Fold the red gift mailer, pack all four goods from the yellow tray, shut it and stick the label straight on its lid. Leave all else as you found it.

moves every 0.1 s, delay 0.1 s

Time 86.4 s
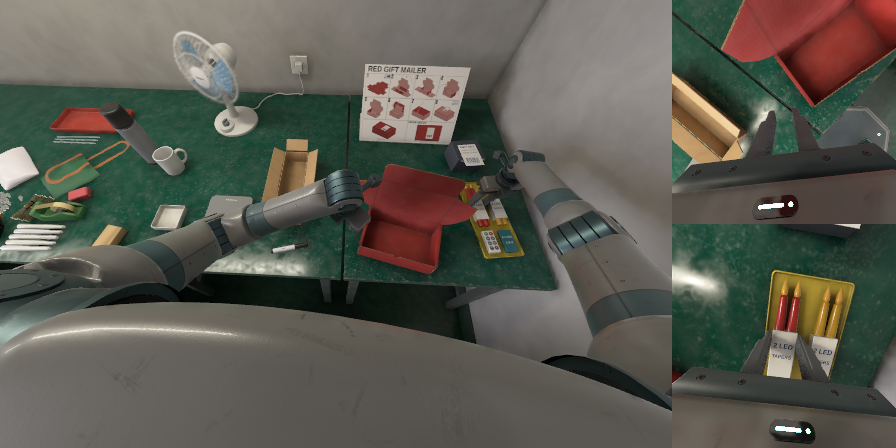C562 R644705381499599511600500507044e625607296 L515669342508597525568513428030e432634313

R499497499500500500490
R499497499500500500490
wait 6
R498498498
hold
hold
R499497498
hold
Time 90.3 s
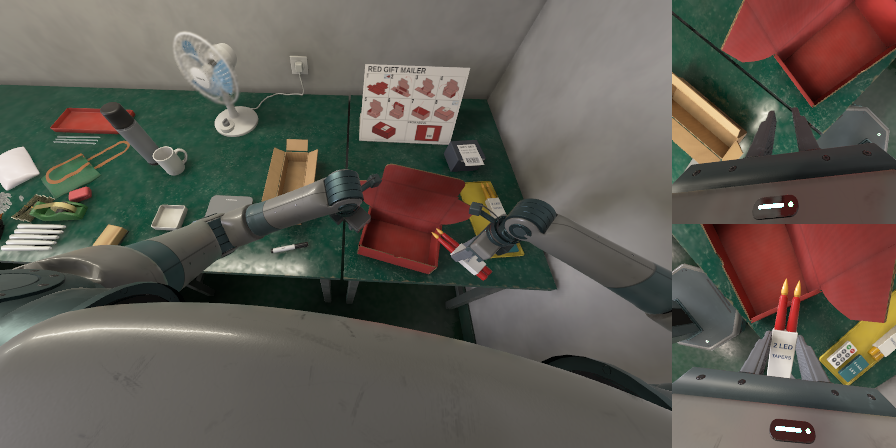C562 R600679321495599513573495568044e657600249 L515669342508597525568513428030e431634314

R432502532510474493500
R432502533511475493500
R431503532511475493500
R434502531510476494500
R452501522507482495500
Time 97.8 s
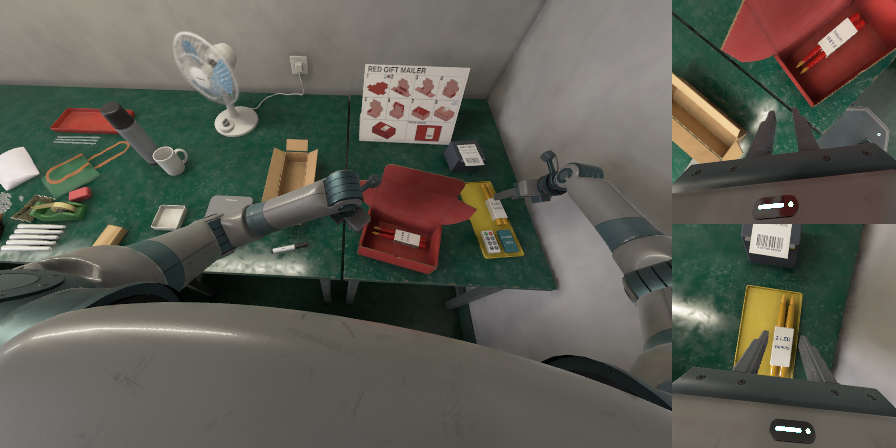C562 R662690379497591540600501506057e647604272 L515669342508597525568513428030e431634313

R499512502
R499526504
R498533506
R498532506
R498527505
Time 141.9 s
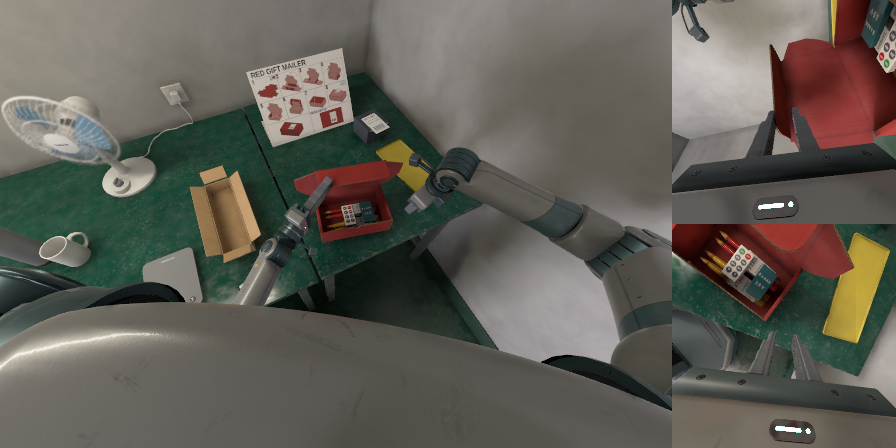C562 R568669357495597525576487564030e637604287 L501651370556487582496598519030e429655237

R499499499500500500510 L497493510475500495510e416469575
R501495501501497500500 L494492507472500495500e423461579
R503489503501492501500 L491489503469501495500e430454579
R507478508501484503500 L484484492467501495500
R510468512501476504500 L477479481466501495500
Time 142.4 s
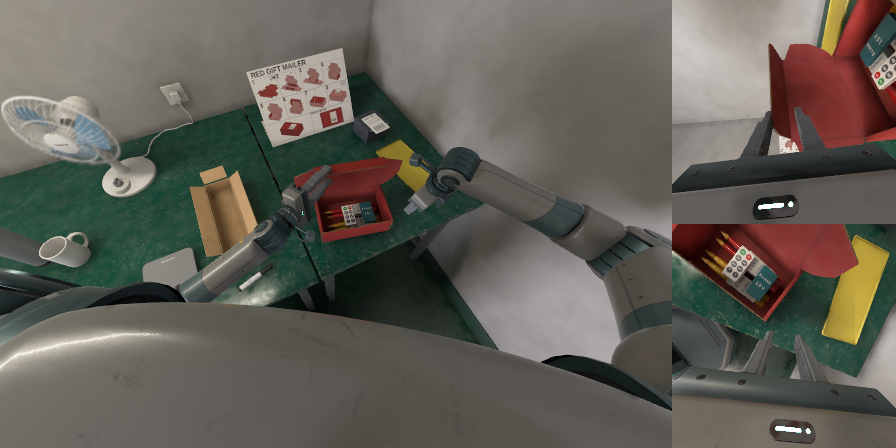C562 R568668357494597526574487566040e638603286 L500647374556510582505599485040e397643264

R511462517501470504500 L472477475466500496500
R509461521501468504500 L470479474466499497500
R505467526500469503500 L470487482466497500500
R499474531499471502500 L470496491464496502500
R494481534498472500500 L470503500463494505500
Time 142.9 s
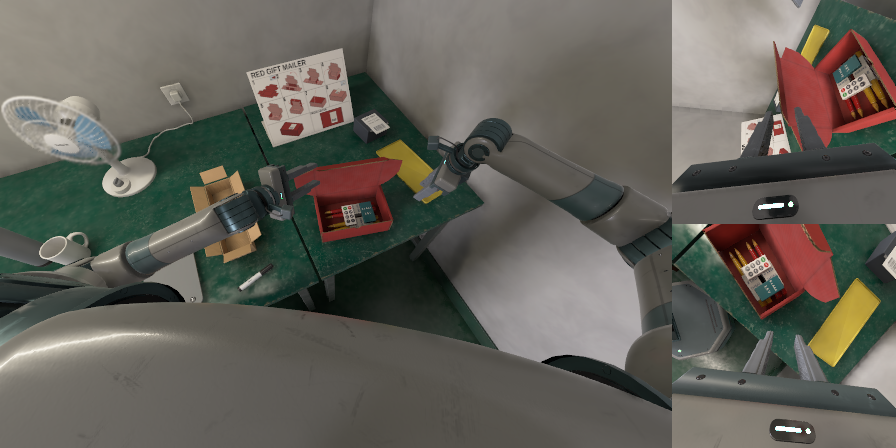C562 R572655364481596522546489588040e644593288 L490640367556543571510581443040e376623283

R491484536497473499500 L470507505462493506500
R490486536497474498500 L470508507462493507500
R490486536497475498500 L470508508462493507500
R490487536498475497500 L471508508462493507500
R489489536498475497500 L472509509463493507500
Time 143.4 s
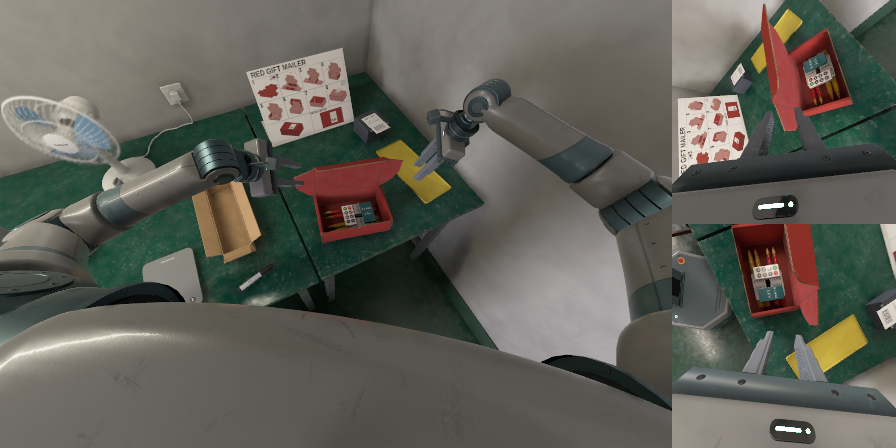C562 R569649377476597509511493599040e635587302 L478643368546576545513545412040e372606301

R488497538498479498500 L478513515467494506500
R486507539498483498500 L484519521474495505500
R489510531499489499500 L492517519483497503500
L496511513491498502500
hold
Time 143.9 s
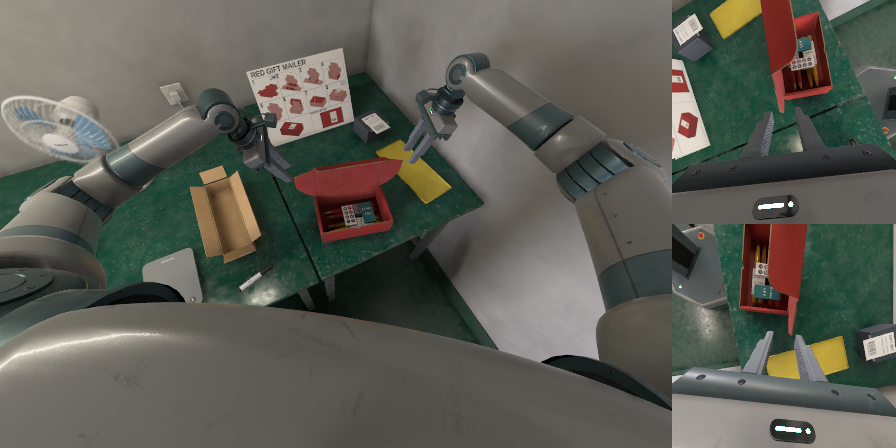C563 R564649392477597499483497598040e618582316 L470649374537592513518507402040e379601313

R500499500 L500500500
hold
hold
hold
hold
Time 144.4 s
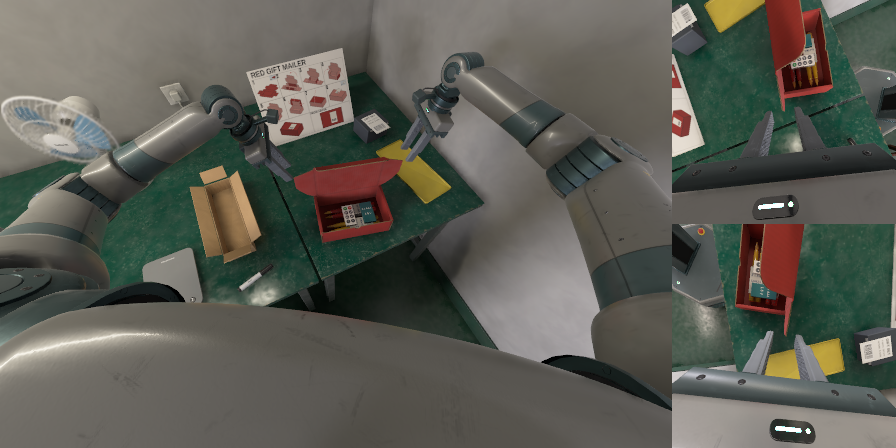C562 R564650394477597499481497598040e616582318 L469650376536593510519504402040e380601315

hold
R502499500 L501500499
hold
hold
hold
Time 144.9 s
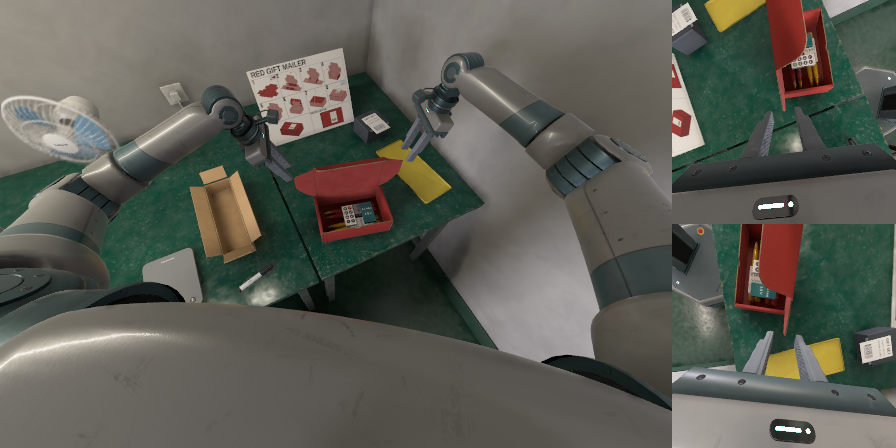C563 R564650395477597499481497598040e616582318 L469651376536593511519504402040e381602315

hold
R498509498 L504508500
R496519497501501500500 L508518501
R494529496 L511526502
R493532497 L512530503
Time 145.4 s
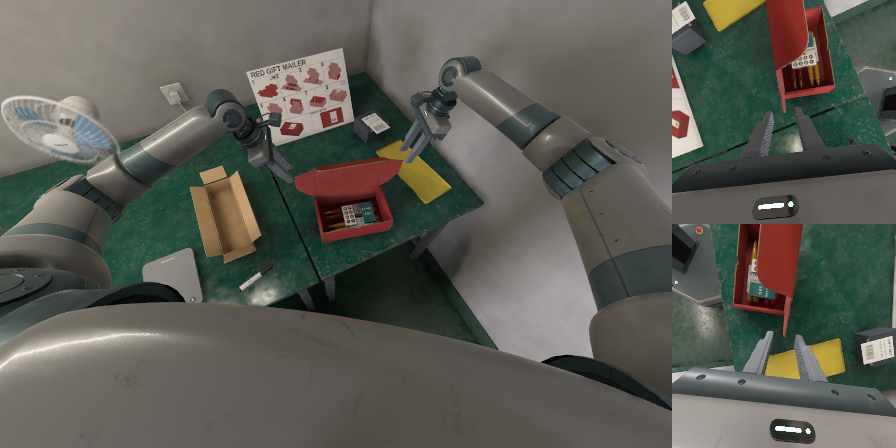C563 R563653395477597499481496598040e615584318 L471654377536593510519504402040e382603315

R493533498 L513530503501501500500
R493531498e487512502 L513529502
R495523498 L509521501
R497512498501500500460 L505512500501500500460
R499504499
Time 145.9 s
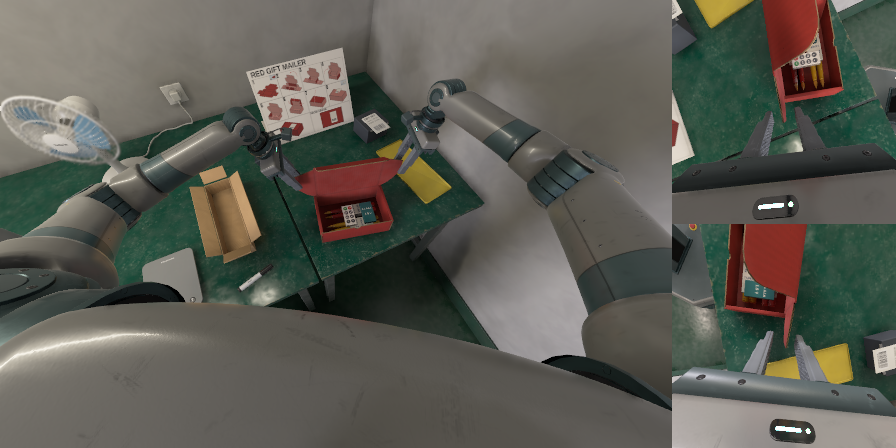C563 R560665394477597500482496598039e612589317 L475665378536593510518504402039e386608315

hold
hold
R500500498500501500500 L501499499500498500500
R501500494500510500500 L502499495500489500500
R501500488500521501500 L504500490500478499500
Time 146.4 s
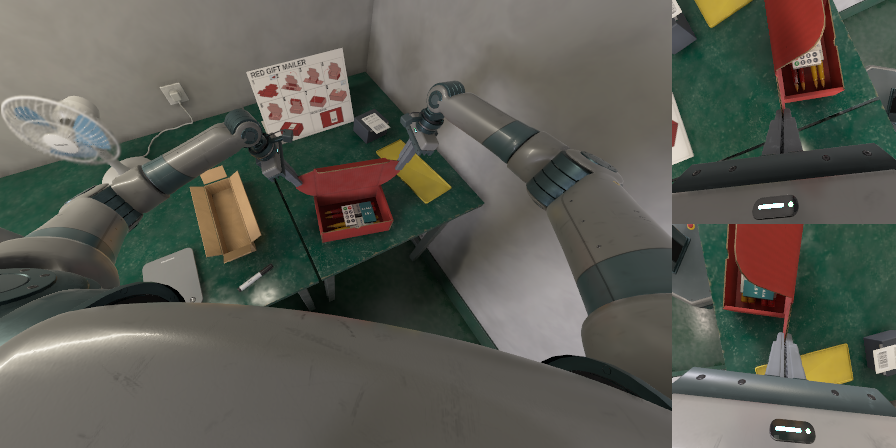C562 R560666394477597500483496598001e611590317 L475666378536593511519504402002e387609315

R500500484500530501500 L506500486500470499500
R499500481500534501500 L508500483500466499500
R498500481499536501500 L510500483500464498500
R496500481499536501500 L512500484499464498500
R494500482499536501500 L513500486499464498500
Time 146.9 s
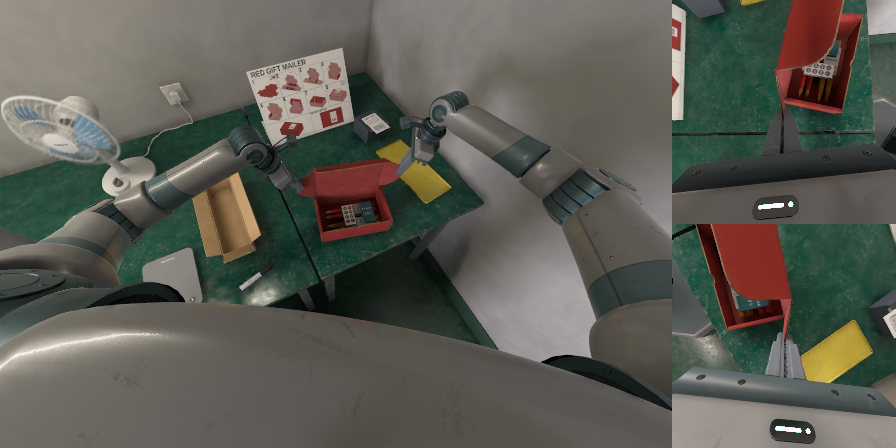C562 R560666389477597510523495597001e619593310 L477666373530592526557505418002e386614309

R493500483499536501500 L514500487499464498500
R491500484499536501500 L516500488499464498500
R490500485499536502500 L517500489500464498500
R489500485500535502500 L517500490500465498500
R488501486501535502500e496514494 L518501491501465498500
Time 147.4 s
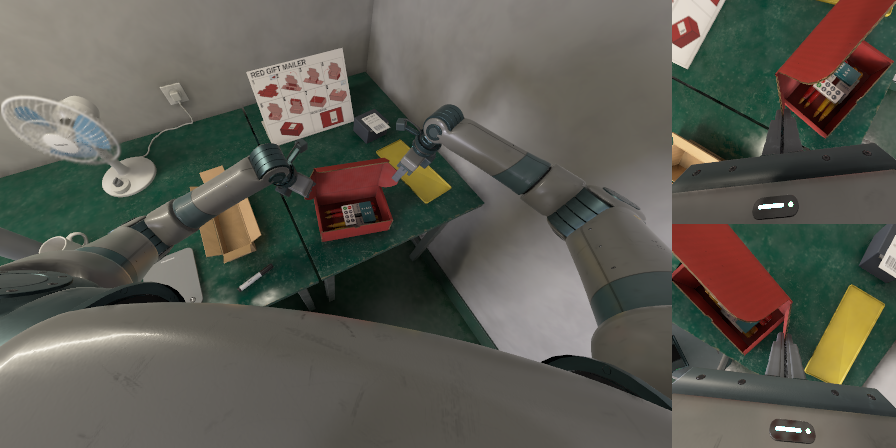C562 R557666383482596519566497575001e623599305 L482666369516591538589503454002e397626305

R487502486503534503500 L518502491503466498500
R487503486504534504500 L519503490505466498500
R487505485507533505500 L519505490508468498500
R487507484510532507500 L519507489511469497500
R489510483513529508500 L518510488515471497500
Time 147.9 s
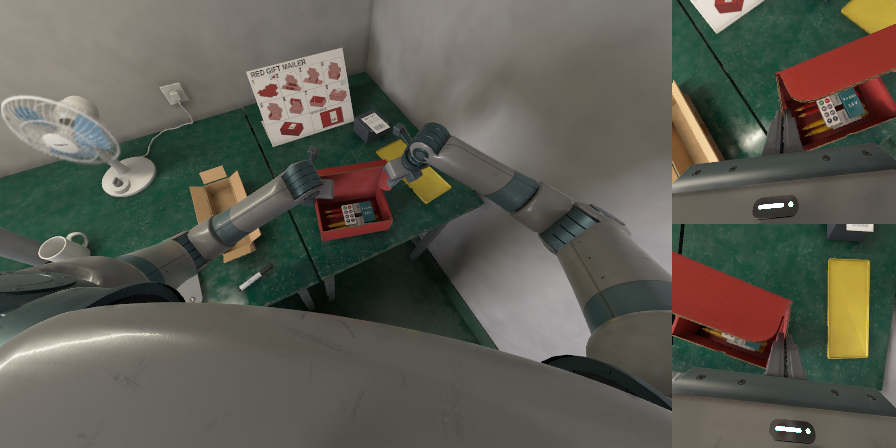C562 R552667378490594532593498537002e622606300 L489667366498587549600502500002e415637302

R491513483517525509500 L516513486518475498500
R495517482522517509500 L512517484524483499500
R499521481527509508500 L509521481528491502500e504516463
R501523481529504507500 L506524481529497504500e495513464
R502524483528501506500 L504524483528499505500e495510468
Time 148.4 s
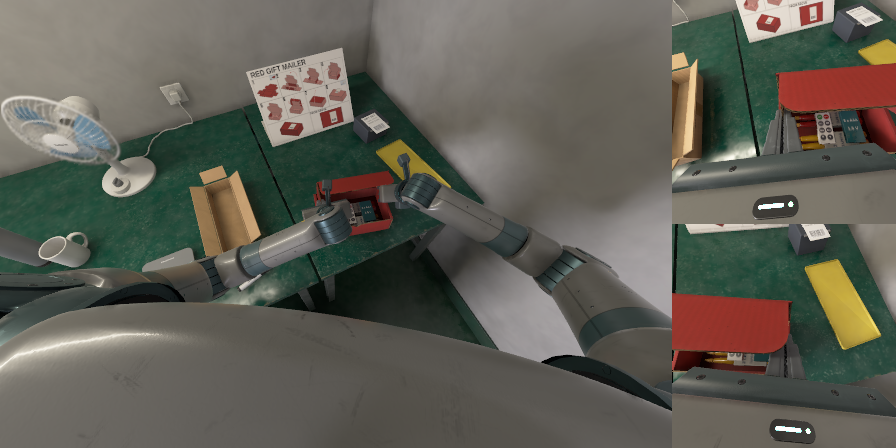C562 R549674372491579560599503511002e623621284 L493673362483568571596497526002e426646290

R502523487527500505500 L503524486527500505500e498509472
R502521488525500504500 L502522488524500504500e501508477
R501515491518500503500 L502516490518500503500
hold
hold
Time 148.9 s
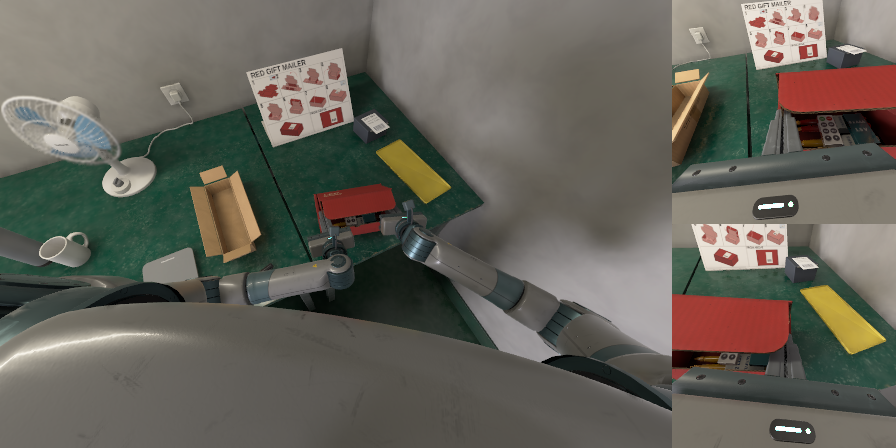C562 R550682368486554583599506512001e624633260 L494681358480540589597494525002e425650280

hold
R499500499
L500501498
hold
hold
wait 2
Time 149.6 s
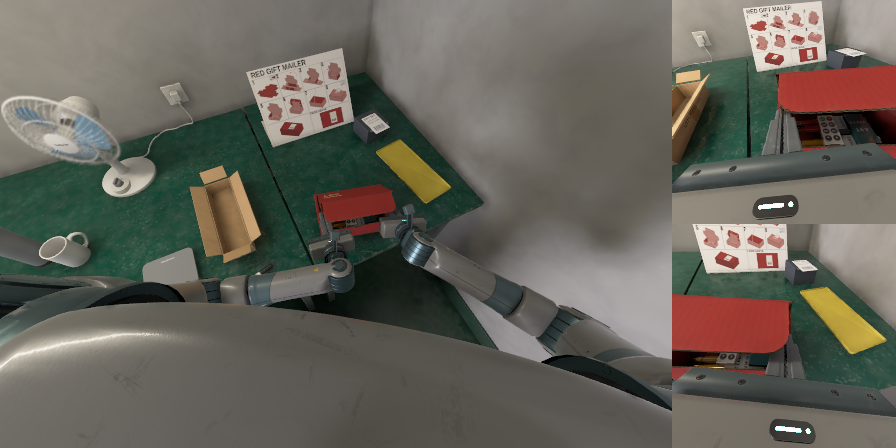C562 R550683367486553584599506512001e624635257 L495682357480539590597494525002e426650279

R498498499
hold
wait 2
R501499501500497497514
R503497500501495496500
R506487485501495496500
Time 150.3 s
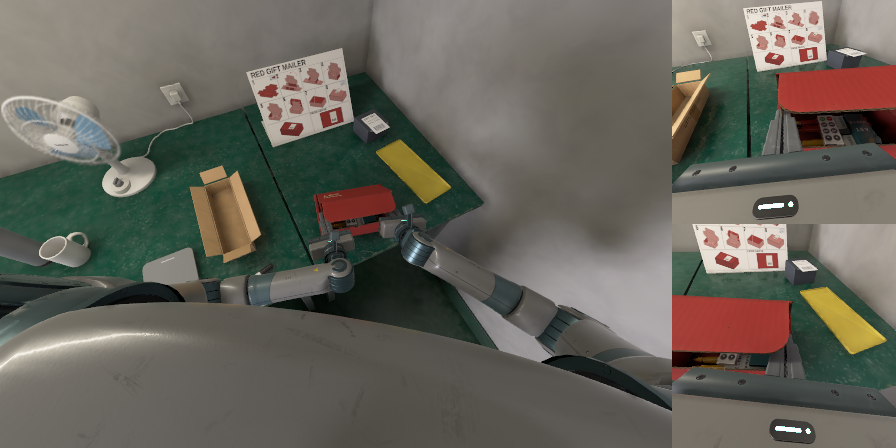C562 R550682367486553584599506512010e624635258 L495682357479539590597494525002e426650279

R508476466500497497540e525486485
R509468452499497497540e530482480
R508465448497495495524
R504468456494490489500
R500472467490485483500
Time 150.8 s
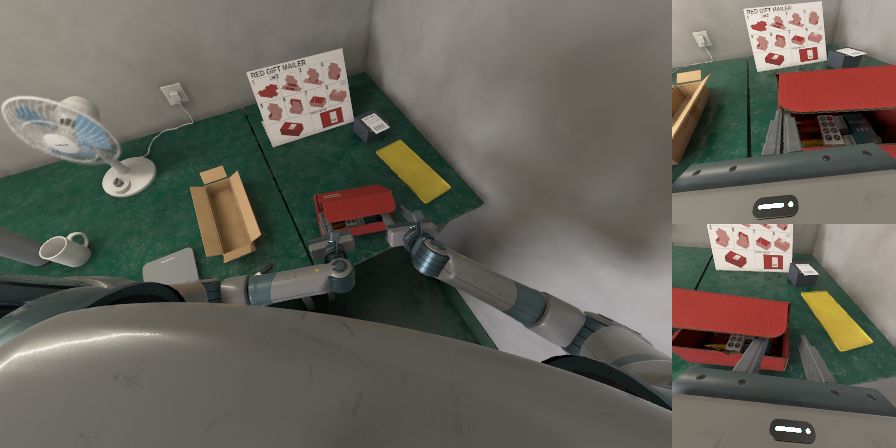C562 R552674356484554583598501518055e633629253 L495682357479538590597494525002e426650279

R496476476486480477500
R494478482483476473500
R492479483482474471500
R491479485482473471510e497461569
R489480490482472472500
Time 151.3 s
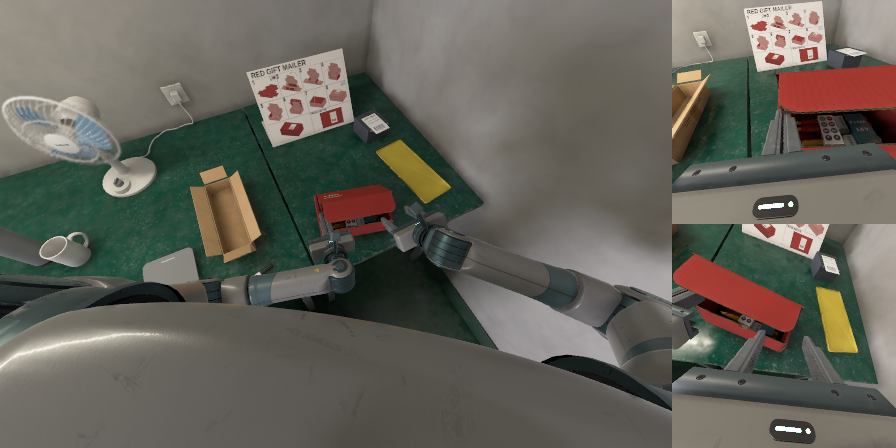C562 R551664346483572568588480543069e640617266 L495682357479539590597494525002e426650279

R485482497483470473500
R480484508485467475500
R474487518486465478500
R469489525486463480500
R466490528487462482500
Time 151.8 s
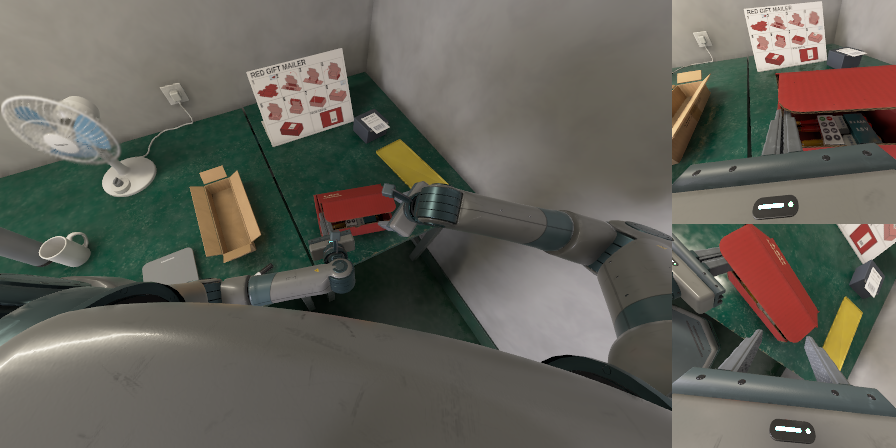C562 R545658346488589545552467579079e634602292 L495682357479538590597494525002e426650279

R465491528487462483500
R465492527487463484503
R468497523487467486500
R473503520486472488500
R482513514485481491500
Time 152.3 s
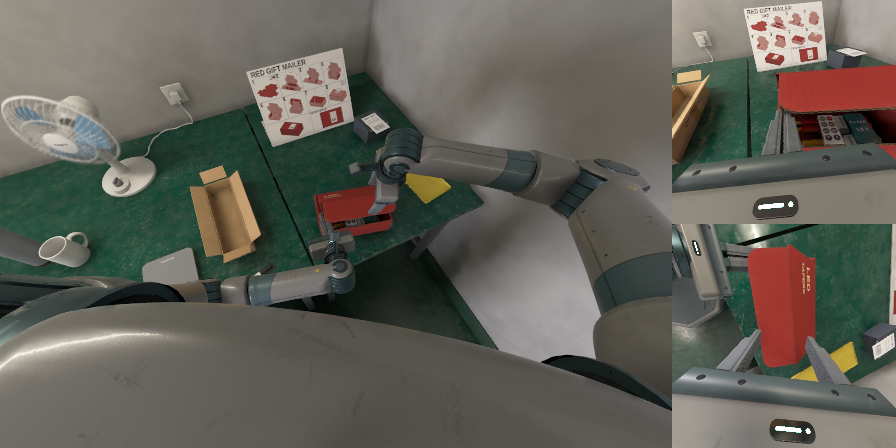C562 R532656357493597523500477597082e617588315 L495682357479538590597494525002e426650279

R489521510484488494500 L500500499499501500514
R495525505482495495500 L500500500
R498524503480498496500 L500499501499502501500
R499521501479500496500 L499498502500503502500
R500518500479500496500 L499497499500503503500
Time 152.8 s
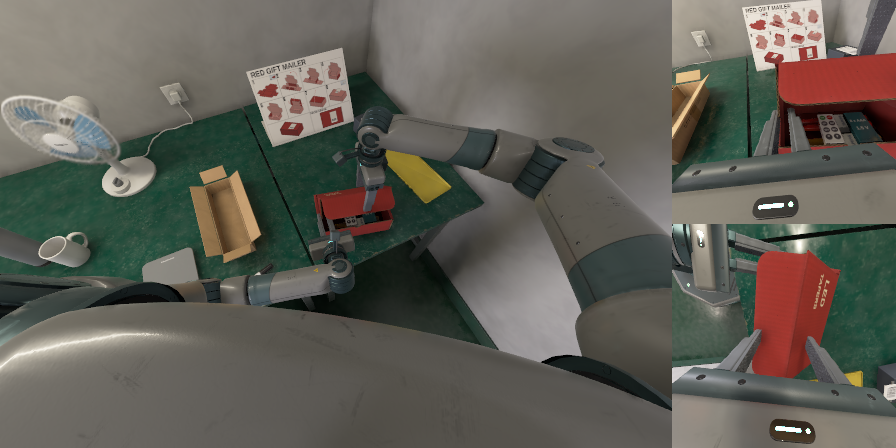C562 R528663361501600498481502598082e602587323 L495682357480539590597495524016e426650279

R500512499485500497500 L503490481
L505483463498502500500e498503486
L495484458492502494500e481499483
L482489467485504487484e461491488
L473498486477505480500e444482499
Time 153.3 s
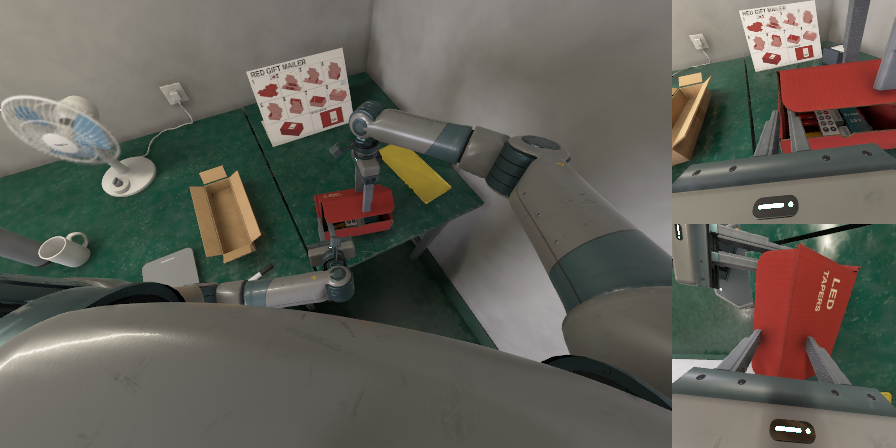C562 R528667361504598479481522596083e592588325 L495679349483541589598496521016e423651276

L474503504473507476500e437474513
R500500499 L484507521470509474500e441468528
L495509532471509474500e450465537
L503512533475508478500
L507516527481506483500
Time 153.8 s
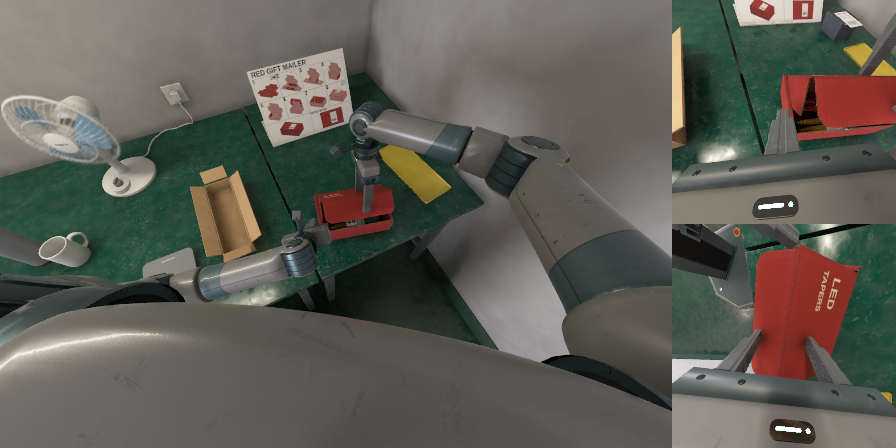C562 R528668361504598479481521596083e593588326 L487681351507571570595474517000e402641281

L507520517488504489500
R500500499500500500500 L507521509
L505516503
hold
hold
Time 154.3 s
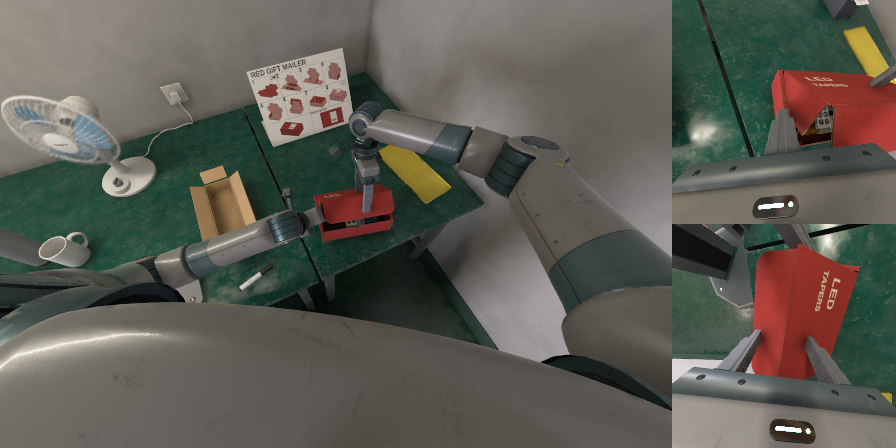C562 R528668361504598479481522596083e592588325 L490688358522580556591462517000e397637286

L501505499
hold
hold
R501503500507500502500
R500507500514500503491
R501509501521500504500
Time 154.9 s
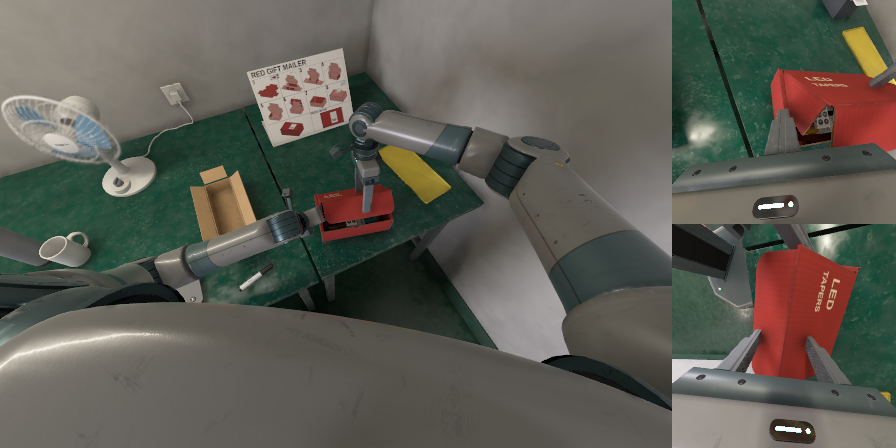C562 R528668362504598482481519596082e593588326 L490688358523580556591462517000e397637286

R501510501523500505491e532506486
R501510502524500505500
R501511502524500505490
R500511502524500505492
R500511501524500505493
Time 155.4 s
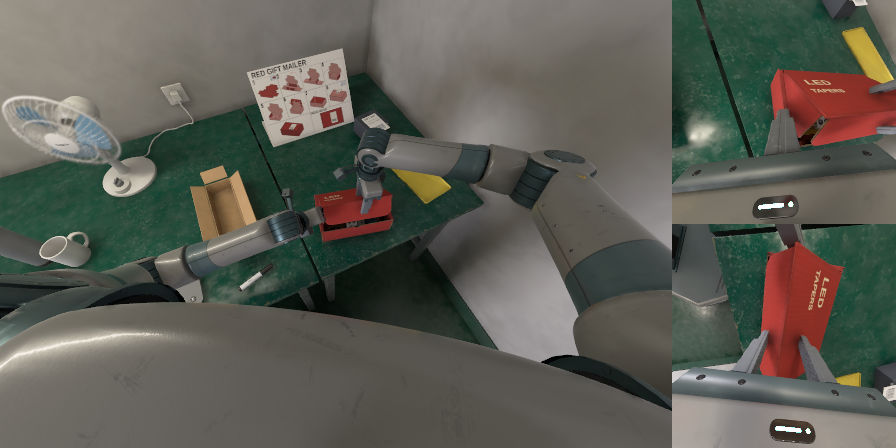C562 R528673362499599512481488597057e604591321 L490688359523580556591462517000e397637287

R500511502524500506500
R500512501523500505500
R501513499522499505500
R501514497519500504503
R501515496516500504500
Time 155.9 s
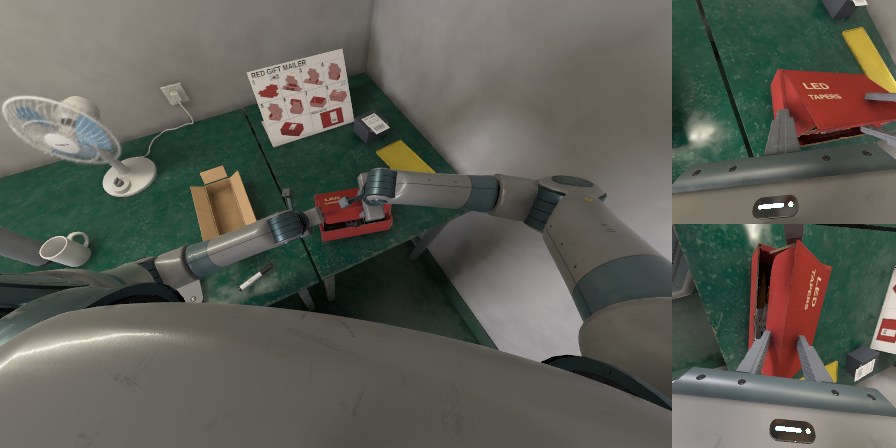C562 R528677362493591540482459589051e612599313 L490688359523580556591462517000e397637287

R501514495513500503500
R502512493505500501500
R502509490497500499526
R502506488491500498500
R502504488488500498500 L500504499
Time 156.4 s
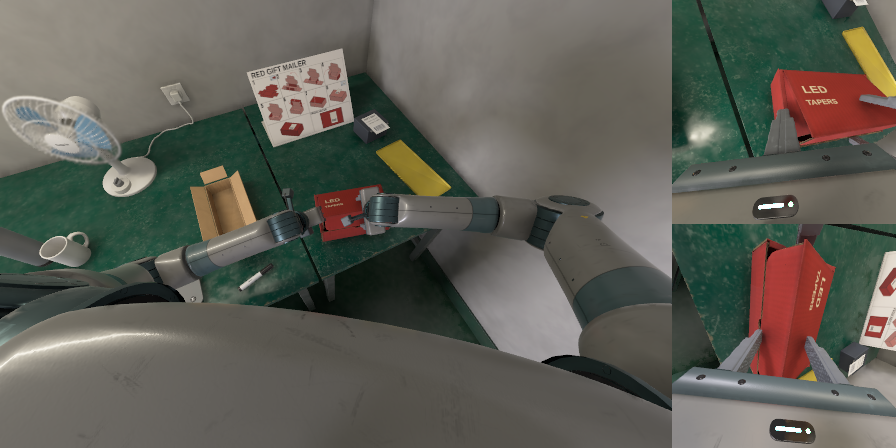C562 R528682359491587549483450585080e615606306 L490688359523580556591462517000e397637287

R503506489489500498500 L499497499
R503509489490500498504 L497488498
R503513489492500498500 L495479497
R502515490493500499500 L493473496500500501500
R502515492495500499500 L490473491500502506500e493491512
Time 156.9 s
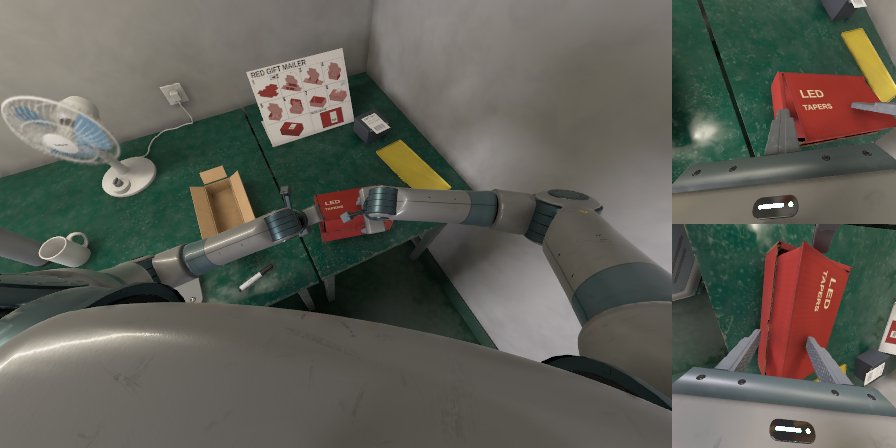C562 R529685356493592538482462591085e614604308 L489684358523580556591462518000e396636287

R502515493496500499500 L488475487500504511536
R501515495 L486477483501507515500
R501515496 L484480480501508518500
R501515497 L482480479501508519500
R501514497e497504499 L483481479501508519500
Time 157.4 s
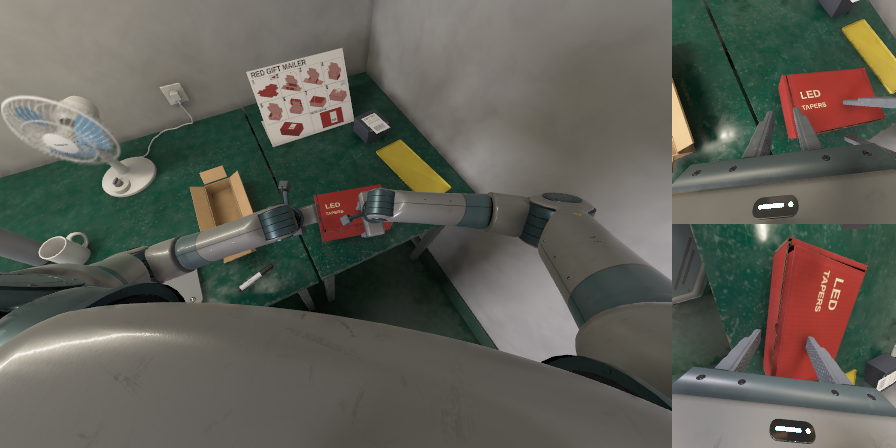C562 R529690354494594534482465592085e612606307 L484675352514582555597477511036e394633291

L488486485500506514500
R501506498
L497497496500501504500
hold
hold
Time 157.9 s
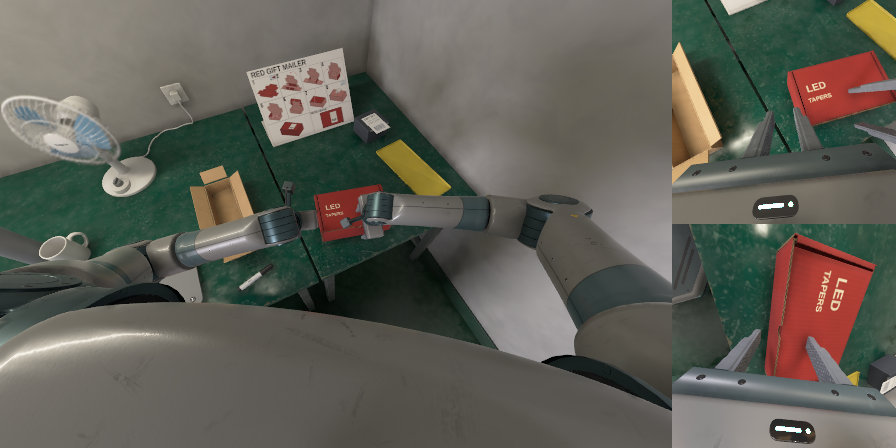C562 R529693354494594534482465592084e612607307 L480671348505583555600491504036e395632295

hold
hold
R501489498
R501477497
R501466497
R500462497
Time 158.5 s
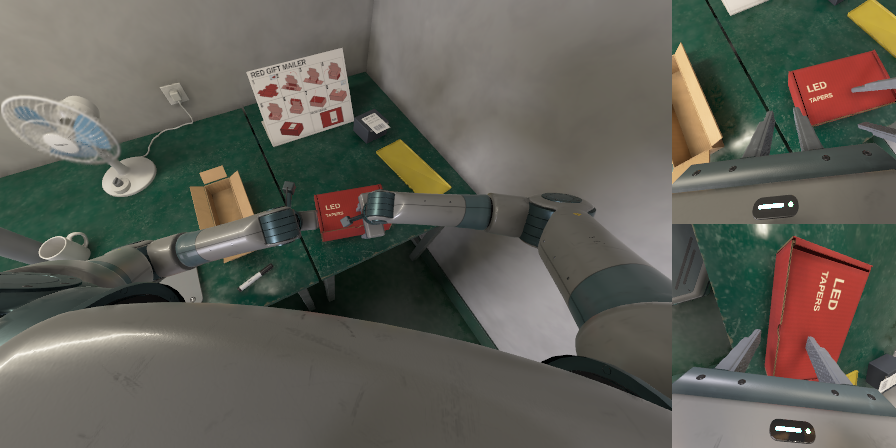C562 R529690353494594534482466592084e612606307 L479671348504583555600492504036e395632294

R500471498
R500483498
hold
hold
hold
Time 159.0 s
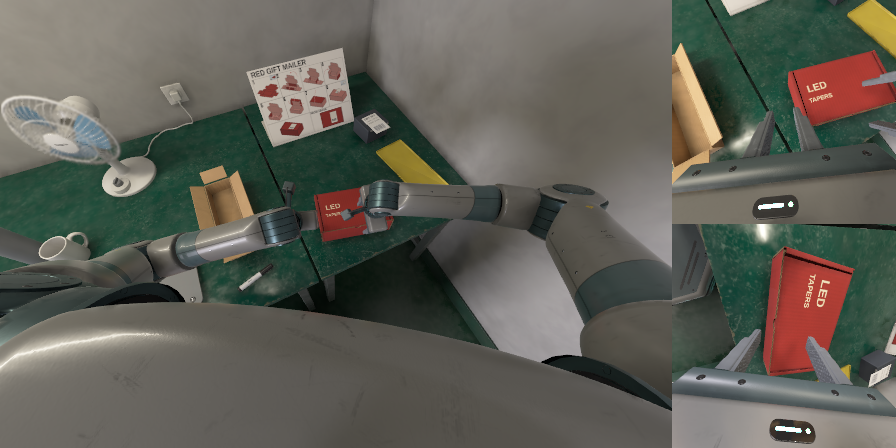C562 R529681353494594534482466592084e614602309 L480671348504583555600492504036e395632294

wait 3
R501500499
hold
hold
L501499499
R501499498 B501499502
R501499497500501500500 L502499499500501500500 B502497505
R502499495500502500500 L502499499500502500500 B503495508
R503499494500503500500 L503499498500503500500 B503493510
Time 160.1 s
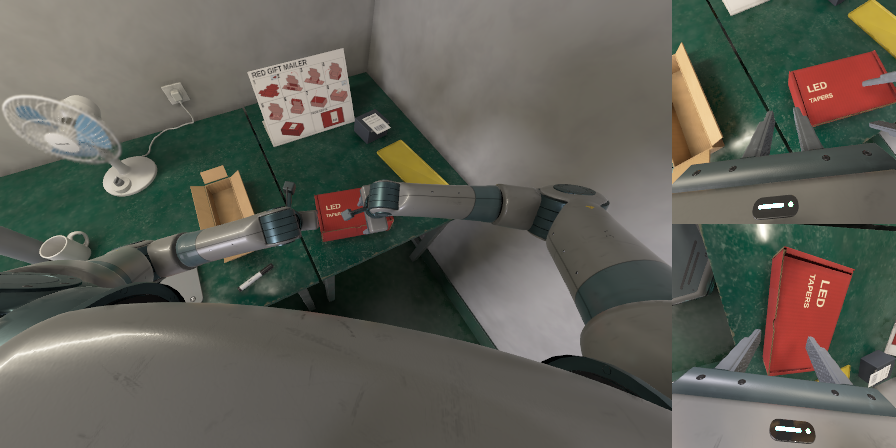C562 R530681353494594534482466592084e615602309 L480671348505583555600492504036e396632295

R504499493500503500500 L503499498500503500500 B504492512
R504499492500503500500 L503499497500503500500 B505491514
R504499491500504500500 L503499497500504500500 B506489516
R504500490500505500500 L504500498500505500500 B506488518
R505499488500505500500 L505499497500505500500 B507487519
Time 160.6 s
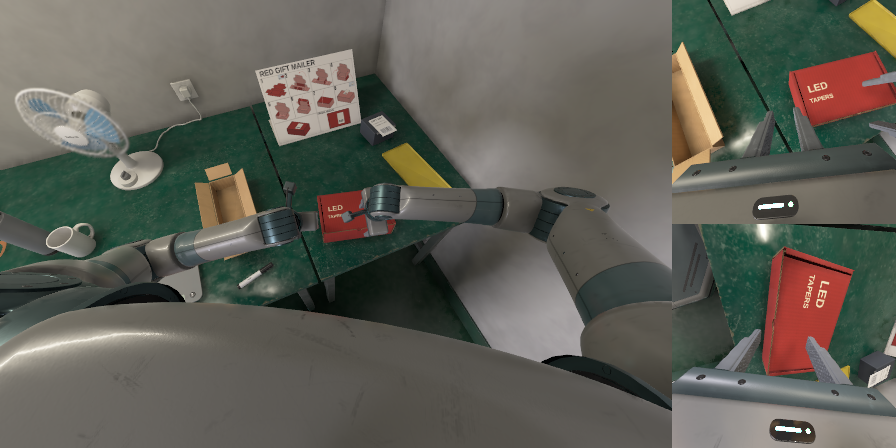C562 R531681350495594534486466593084e615603308 L481671348507583555600492500036e395631295

R505499487500505500500 L505499497500505500500 B507487520
R504499487500506500500 L504499496500505500500 B507486522
R504500487500506500500 L504499496500506500500 B508486523
R504499486500506500500 L504499496500506500500 B508485523
R504499486500506500500 L505499497500506500500 B508485522
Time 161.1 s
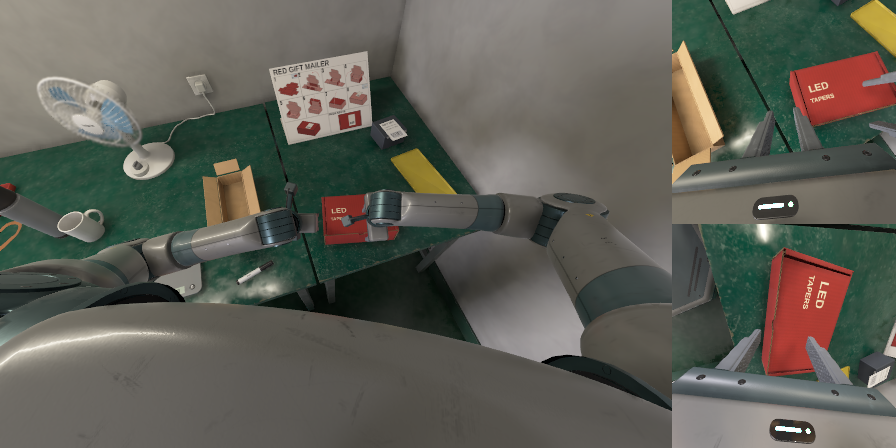C562 R532681346498594534493466594084e616605306 L482671347511584554599492493036e393630295

R504499486500506500500 L505499497500506500500 B508486522
R504499486500506500500 L505499496500506500500 B508486522
R503500487500506500500 L504499496500506500500 B507486521
R503500487500505500500 L503499496500506500500e495494504 B507487520
R503499487500505500500 L504499496500505500500e495494504 B507489518
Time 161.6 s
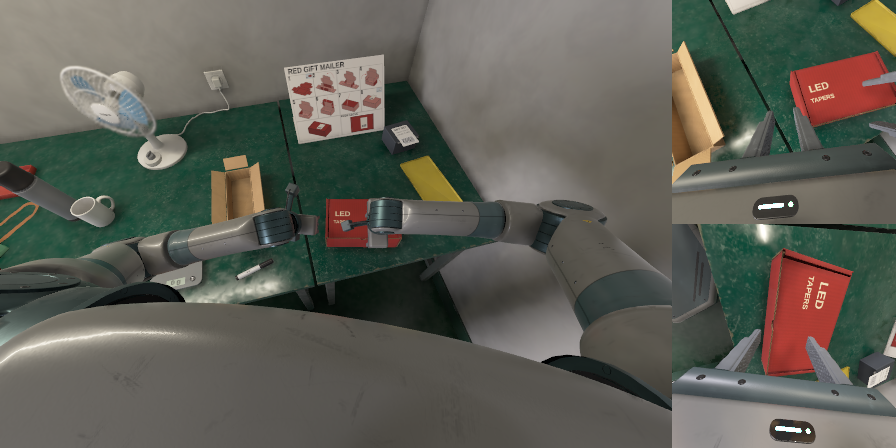C562 R534681341500594534501466594084e616608303 L484671346515584553599492485036e392629295

R502499489500504500500 L503499497500505500500 B506489517
R501499490500504500500 L502500498500504500500 B505490515
R501500491500504500500 L502499497500504500500 B504492513
R501499492 L502499497 B503494510
R500499494500502500500 L501499498500502500500 B503495508
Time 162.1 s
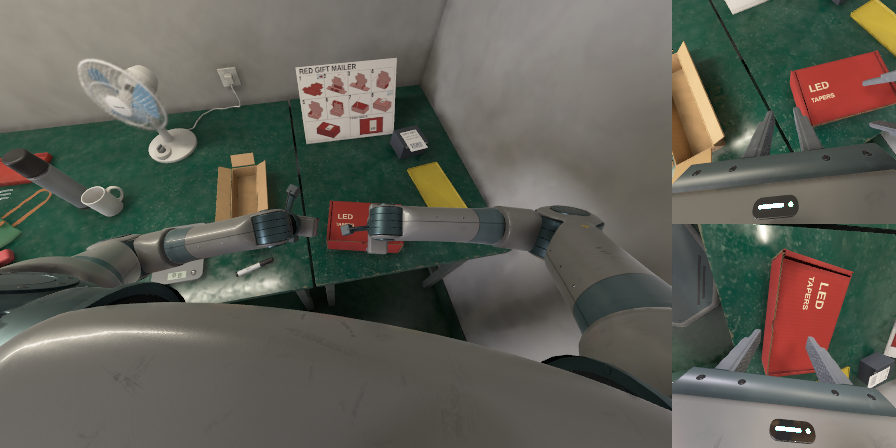C562 R534682337502594534506466594084e616610302 L485671345518584552597492479036e390627296

R500499495501502500500 L501499498 B502496506
L501499499500501500500
hold
hold
hold
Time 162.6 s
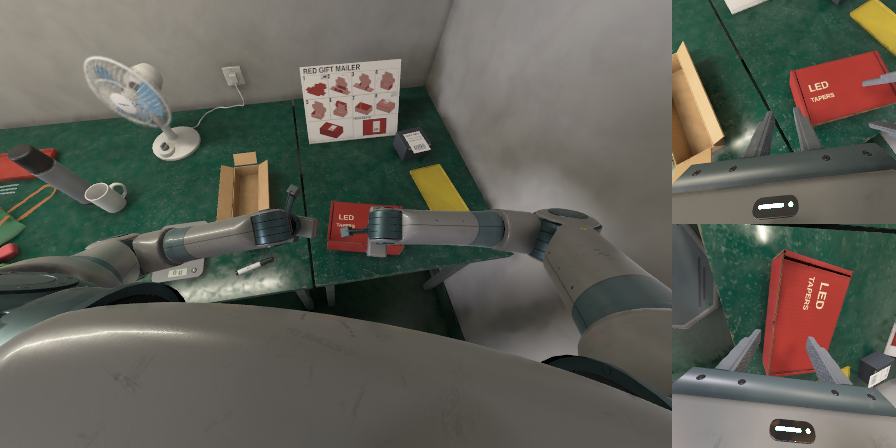C562 R534682335503594534509465593084e616611301 L485671345519584551597492477036e389627297

hold
hold
R512491519508500497460 L512500505499510502464
R524483539515501495460 L522500511498520504500
R534476556522501492469 L532501517498528506500
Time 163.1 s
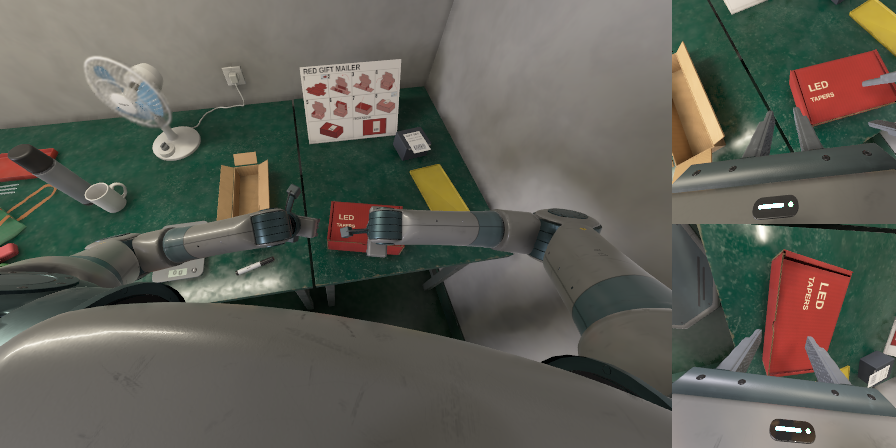C562 R535681336504593536509464593067e616611301 L486671345520584551596492475031e390626297

R538474563524501492500 L535501519497531507500
R538473565525501491500e513483504 L536501519497533507500
R538473565525501491500e512484503 L536501518497533507500
R539477564525501491500e511486502 L535501517497533506500
R541482562523501492500 L535501518497533506500
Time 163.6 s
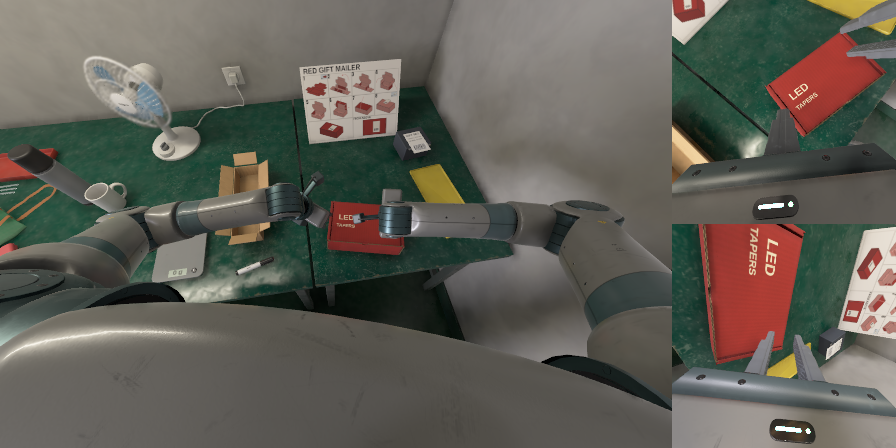C562 R549672360514577562504437578036e621604302 L499672352530588537579499439000e395620312

R543492559521500492500 L535501518497533506500
R544501557518500493500 L535500518497533507500
R546508555516500494500e506501495 L534500518497533507500
R546512554515500495500e503502496 L534500518497533507500
R546513553515500495500e499505497 L534501518496533507500
